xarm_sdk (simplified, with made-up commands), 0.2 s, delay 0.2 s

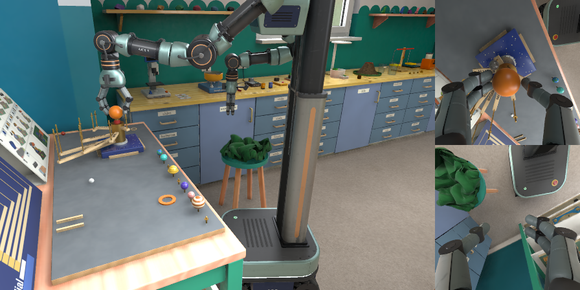R 175 -255 46, 0 -3 -100, 13 99 -3, 60, tips 0 -39 146, 12 38 146, -12 38 146. L 618 152 163, 0 0 -100, -98 21 0, 47, tips 0 32 145, 12 -33 146, -12 -32 147. Base. Camera 291 1215 477, -3 -92 -39, -100 3 1
right.set_servo_cartesian([174.5, -254.9, 46.2, -178.1, 0.4, 172.7])
right.set_gripper_position(401)
right.move_thumb(0.0, -38.9, 145.5)
right.move_index(11.5, 37.7, 146.4)
right.move_middle(-11.5, 37.7, 146.4)
left.set_servo_cartesian([618.3, 152.5, 162.6, 180.0, 0.1, -102.4])
left.set_gripper_position(320)
left.move_thumb(0.0, 32.2, 145.1)
left.move_index(11.5, -32.8, 146.4)
left.move_middle(-11.5, -32.0, 146.6)
base.move(0.0, 0.0, 0.0)

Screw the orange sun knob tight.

right.set_servo_cartesian([174.7, -254.7, 46.2, -178.1, 0.4, 172.7])
right.set_gripper_position(403)
right.move_thumb(0.0, -38.7, 145.6)
right.move_index(11.5, 38.3, 146.5)
right.move_middle(-11.5, 38.3, 146.5)
left.set_servo_cartesian([618.7, 153.5, 161.1, 179.9, 0.1, -102.4])
left.set_gripper_position(341)
left.move_thumb(0.0, 33.9, 145.1)
left.move_index(11.5, -32.7, 146.3)
left.move_middle(-11.5, -32.6, 146.6)
base.move(0.0, 0.1, 0.0)
